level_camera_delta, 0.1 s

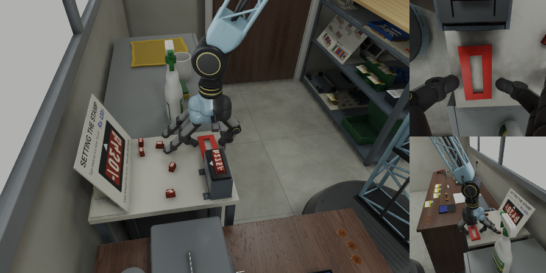R 7 578 598, -3 100 0, -100 -3 -8, 58, tips 0 -42 165, 30 119 162, 0 40 167, -30 124 157. Camera 598, 0 68 73, 100 1 0

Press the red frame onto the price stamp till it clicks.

R500503500500500500501t500500500i500506494m500500500r500500500
